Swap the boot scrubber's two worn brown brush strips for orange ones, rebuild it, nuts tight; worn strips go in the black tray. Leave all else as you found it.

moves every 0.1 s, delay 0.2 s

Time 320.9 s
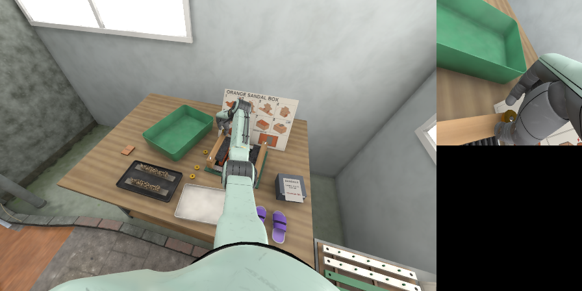C547 R509668442500600503443498582018t520530649i520583650m508552589r487548579e521611334 E528548

R502500500500497500500
hold
hold
Rt500502500i500497500
R500500499500501500500t500505500i501494500
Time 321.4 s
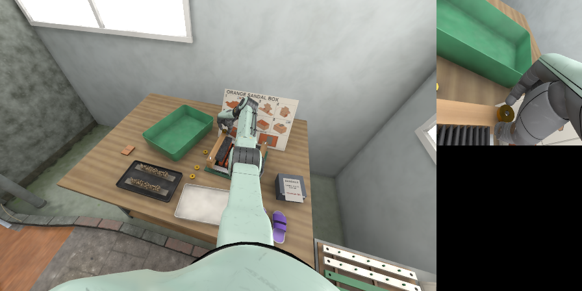C547 R511668443498600503433497574019t520530649i520583650m508552589r487548579e524605337 E528548

R500500499500506500500i501494500
R499500499500512500500t500504500i501494500
R499499499500517500500t501505499i501493498
R500500500500521500500t502518495i502480494m500500498r500500497
R500500500500524500500t504529490i505469488m500500496r500500496
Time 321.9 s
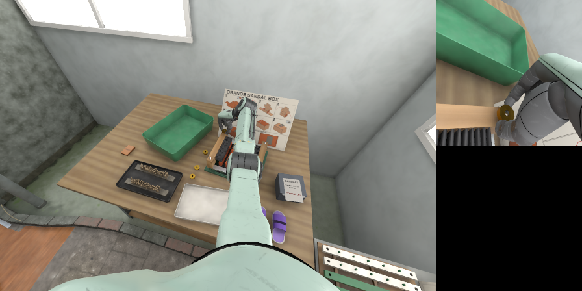C547 R511668442499600503443497582013t519533649i521579651m508552589r487548579e521614332 E528548

R501500500500526500500t504525491i504473490
R502500500501527500500t504521493i503478492m500500496r500500497
R503500500501527500500t505524492i502475490m500500496r500500497
R503500499500527499500t506527491i504472489m500500496r500500497
R503500499500525499500t507531489i506468487m500500496r500501497
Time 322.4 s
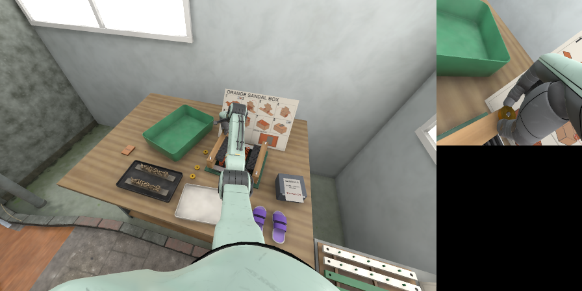C547 R511668442499600504482496598010t518536648i522576650m508552585r487548575e516623326 E528548

R502499499500516500500t508532488i506467486m500500496r500501497
Rr500501497
Rm500500497r500501497
R499499499
R498500499500501499500m500501498r500501498
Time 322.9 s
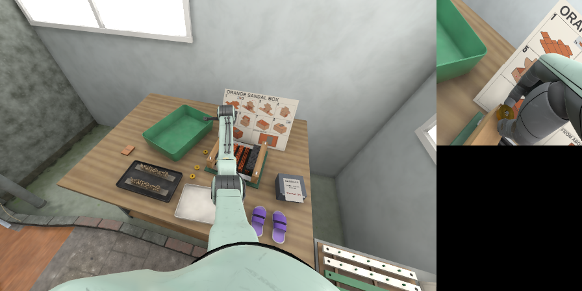C547 R512668442500600504517496599009t517536648i522576650m509553579r487549571e510626324 E528548

R498500499500508500500
R499500499500516500500
R499500500499519500500
R499500499499518500500t511531488r499501500
R499499499500512500500
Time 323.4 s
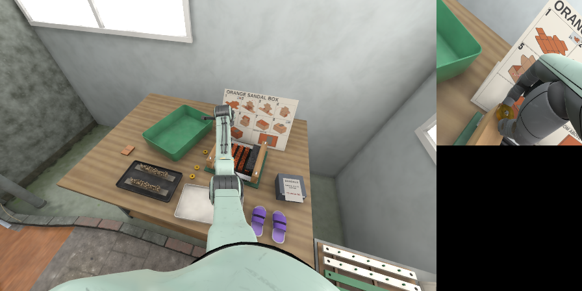C547 R511668442501600504532495595009t515537648i523576650m509553576r487551568e507625325 E528548

hold
hold
R499499499500508500500t512532488
R499499499500514500500
R499499499500510500500
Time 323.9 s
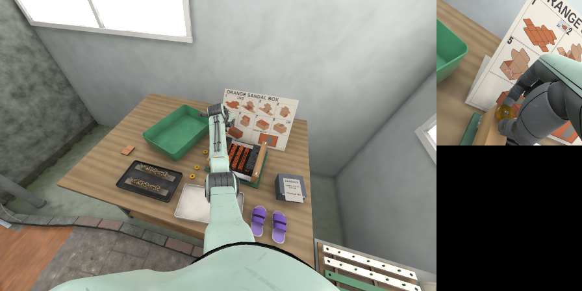C547 R511668442502600504545495589009t516537648i523576650m509553576r486552568e505624326 E528548

R499499499499504500500t513532487
hold
hold
Rt510524492i502475491
Rt503508498i500491498
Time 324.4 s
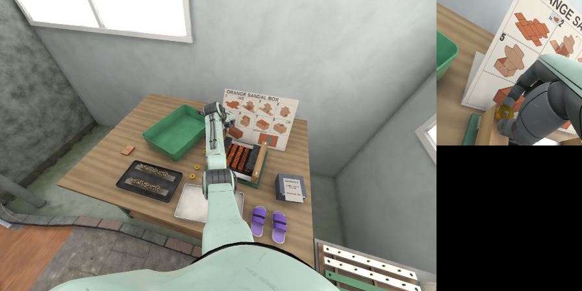C547 R511668442502600503557496582009t518537648i523576650m509553576r486552568e503622327 E528548

Rt499500500i501500500
Rt499499500i500500499
Rt500499500i500500499
R500500500t501499500i499500500
Rt501497500i500501500
Rt502492500i499506500m500499504r500499503
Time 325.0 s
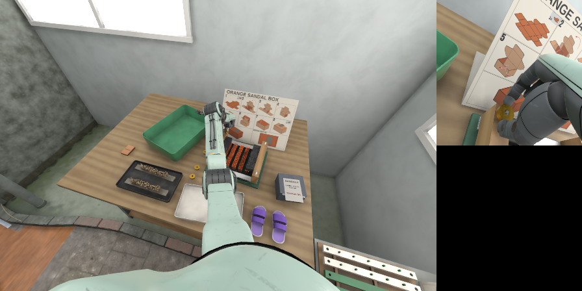C547 R511668442502600503557496582012t516535648i523579650m509553576r486552568e503621328 E528548

Rt502492500i497508499m500500507r500499506
Ri497506500m500500507r501499506
Rt501498501i498502500m499500507r501499507
Ri499499500m499500506r501499506
Rm500499505r500498505
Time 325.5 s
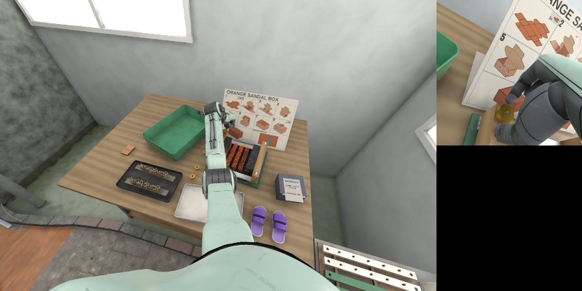C547 R511668442502600503557496582024t519527648i521586650m509553582r486550573e503621328 E528548

Rm500500503
R500498500t501500500m500500502
R499489499
R497480498500498500500
R484481489500489500500
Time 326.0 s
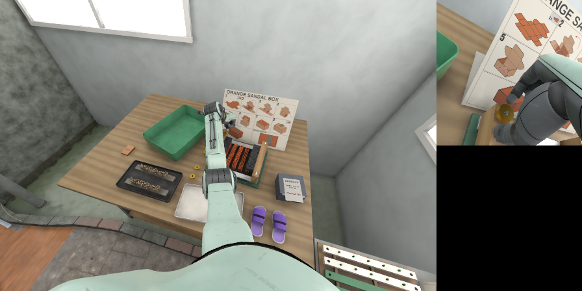C547 R511667442502600503557496582024t519527649i520586650m508552589r487548579e503621328 E528548

R470489479499478500500
R459500472498471500500
R455508469498468500500
R458521471498469501500
R465532476498474501500
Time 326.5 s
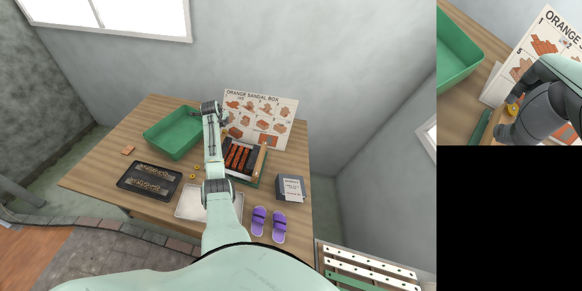C547 R499660434502600503531497595023t520527649i520586650m508552589r487548579e502630321 E528548

R477541484498483501500
R487545491498491501500
R495538496499496501500
R499526499
R501512500
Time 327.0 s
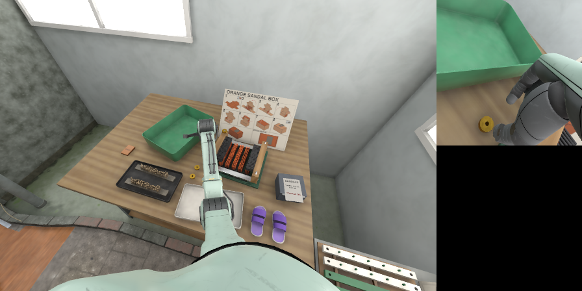C547 R483680423501600500491500600024t520527649i520586650m508552589r487548579e501640309 E528548

R501504499
hold
hold
R500508500
R500516499
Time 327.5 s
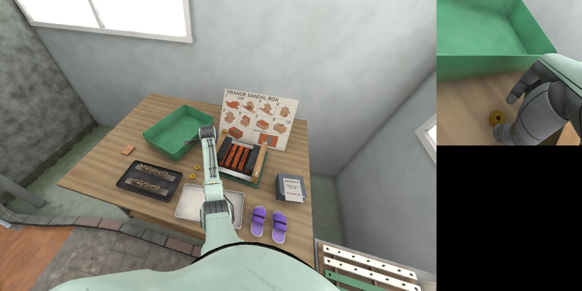C547 R483685423500600500490500600024t520527649i520586650m508552589r487548579e502640309 E528548

R500518499
R500515500
R500508500
R500502500500500501500
R500501500
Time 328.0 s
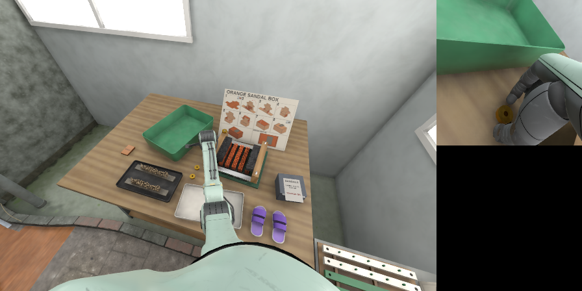C547 R483692423500600500490500600024t520527649i520586650m508552589r487548579e502641308 E528548

hold
Rt500502500i500499500
Rt500505500i500496500
hold
Rt500506500i500496500
Rt500505500i500495500
R500501500t500505500
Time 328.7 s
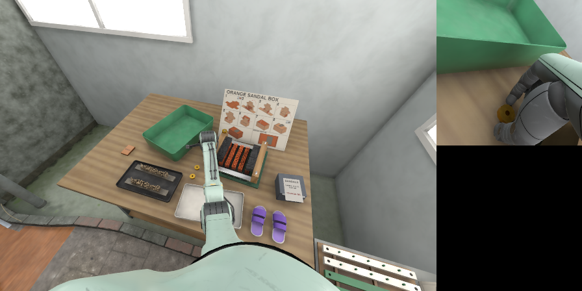C547 R483692423500600500490500600020t520529649i520584650m508552589r487548579e502641308 E528548

Rt500506500i501495500
Rt500506500i501495500
Rt500506499i501495500
Rt500504498i500497499
Rt501510497i501492497m500500498r500500498
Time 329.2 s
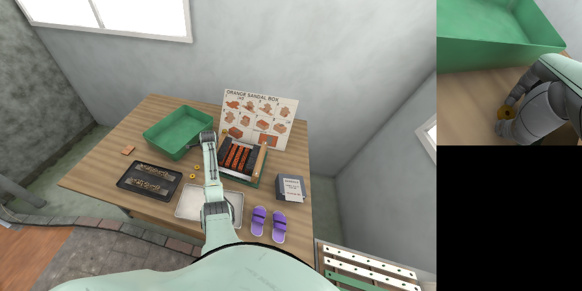C547 R483692423499600500490500600013t520534649i521579650m508552589r487548579e502641308 E528548

Rt501515496i502486496m500500496r500500496
Rt501516496i502485496
Rm500500496r500500496
Rm500500496r500500497
Rm500500496r500500497
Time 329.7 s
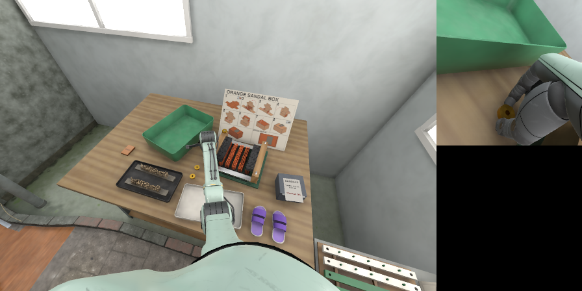C547 R483692423499600500490500600010t520536649i521578650m508553586r487548576e502641308 E528548

Rm500500496r500501497
R500499500
R500489500m500500496r500501497
R501476500
R503460500500499500500m500500497r500501497
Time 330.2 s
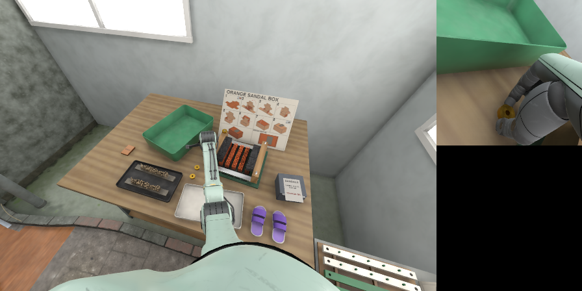C547 R483692422500600500490500600010t520536649i521578650m508553580r487549571e502641308 E528548

R508450500m500501498
R520450499500497500500
R532458499499494500500m500501499r500502499
R545471499499492500500
R554483498500491500500
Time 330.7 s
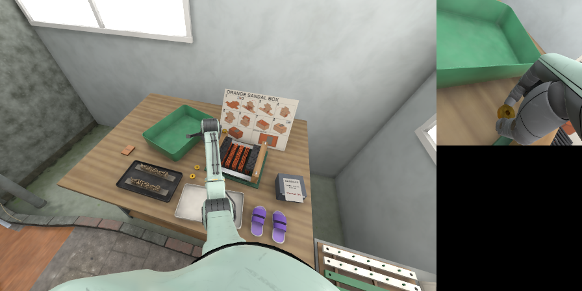C547 R488671422500600501488499599010t520536649i521578650m508554576r487550568e504639310 E528548

R558492497500491500500
R558495498499491500500
R558496498499491500500
R558497498500491500500
R557497498500491500500
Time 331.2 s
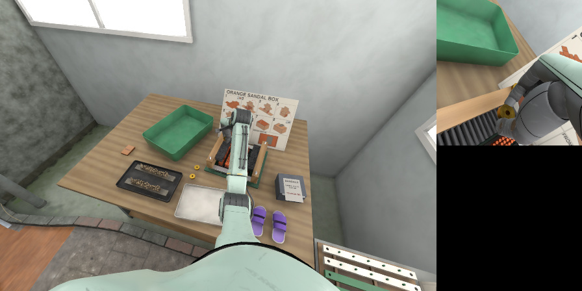C547 R519662421500600500470500595011t520536649i521578650m508554576r486552567e522635315 E528548

R557497497500491500500
R558496497500491500500
R557497498500491500500
R555497498500491499500
R550497498500492499500
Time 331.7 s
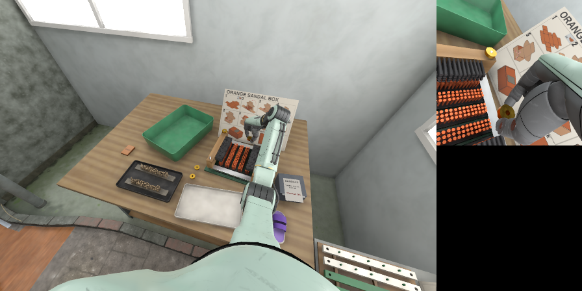C547 R548661420500600500455500589011t520536649i521578650m508554576r486552567e537627318 E528548

R536500498500495500500
R520503499500497500500
R508502500
R502500500
hold
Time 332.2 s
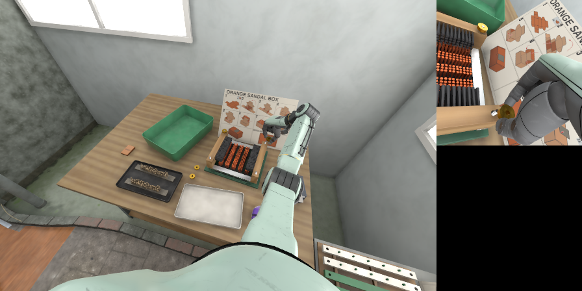C547 R571661420499600500444500583011t519536649i521578650m508554576r486552567e552613323 E528548

hold
R495503501
R491505502
R490506502500500499500
R491505501
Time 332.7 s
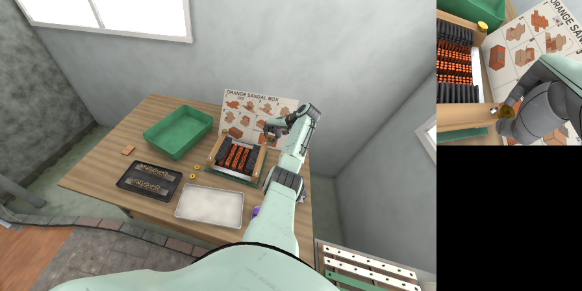C547 R570661420500600500444500583011t519536649i521578650m508554576r486552567e551614323 E528548

R494503500
R498502500
R500503500
R500505500
R500507500
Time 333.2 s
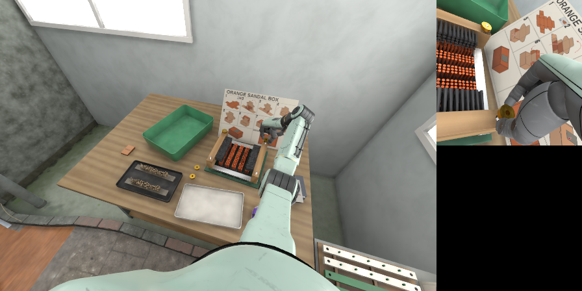C547 R567664420501600500444500583011t519536649i521578650m508554576r486552567e549616322 E528548

R500508500
hold
hold
hold
R500500500500513500500
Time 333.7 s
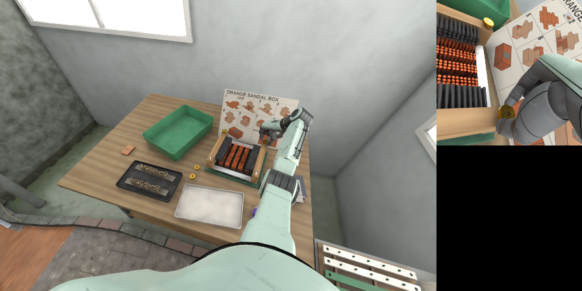C547 R567667420501600500444500583011t519536649i521577650m508554576r486552567e549616322 E528548

R500501500500525500500
R499500500500530500500
R499501500500532500500
R500501501500532500500
R500500500500532499500
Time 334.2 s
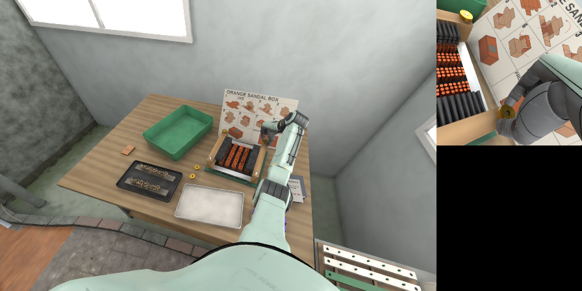C547 R567667421500600500477500597011t519536649i521577650m508554576r486552567e542628315 E528548

R500501500500532499500
R500501501500532499500t503515496i502485496
R500500500500532500500
R500501500500532500500
R500501501499532499500
